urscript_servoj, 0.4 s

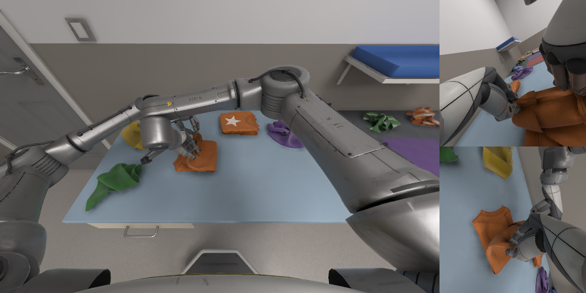R joints 94 11 -82 89 -121 97 -112, 511 114 867, 0 -48 -88, 94 31 -17, 0, tips 17 44 135, 22 59 135, 8 57 136, -11 51 131. L joints 48 53 -44 98 114 -45 -39, 653 116 867, 0 -48 -88, -31 83 -46, 0, tips 16 -36 134, 25 -52 135, 7 -53 137, -11 -52 131. Torso joints 643. Base. Head 0 48. Camera 135 2 1340, 67 0 -75, 0 -100 0
servoj([1.6411, 0.1864, -1.4272, 1.5565, -2.1152, 1.7000, -1.9620]) # right
rq_move(255) # right
set_thumb([0.017, 0.044, 0.135]) # right
set_index([0.022, 0.059, 0.135]) # right
set_middle([0.008, 0.057, 0.136]) # right
set_ring([-0.011, 0.051, 0.131]) # right
servoj([0.8420, 0.9247, -0.7736, 1.7082, 1.9838, -0.7912, -0.6837]) # left
rq_move(255) # left
set_thumb([0.016, -0.036, 0.134]) # left
set_index([0.025, -0.052, 0.135]) # left
set_middle([0.007, -0.053, 0.137]) # left
set_ring([-0.011, -0.052, 0.131]) # left
set_torso([0.643])
set_base([0.000, 0.000, 0.0000])
set_head([-0.0012, 0.8371])

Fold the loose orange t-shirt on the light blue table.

servoj([1.6473, 0.3275, -1.3731, 1.7166, -2.0941, 1.7080, -1.8927]) # right
set_thumb([0.023, 0.086, 0.111]) # right
set_index([0.021, 0.038, 0.125]) # right
set_middle([0.006, 0.043, 0.129]) # right
set_ring([-0.011, 0.052, 0.131]) # right
servoj([0.9735, 0.9278, -0.8699, 1.7842, 1.8437, -0.7684, -0.4540]) # left
set_thumb([0.022, -0.078, 0.113]) # left
set_index([0.018, -0.029, 0.123]) # left
set_middle([0.006, -0.039, 0.128]) # left
set_torso([0.640])
set_base([0.000, 0.000, -0.0001])
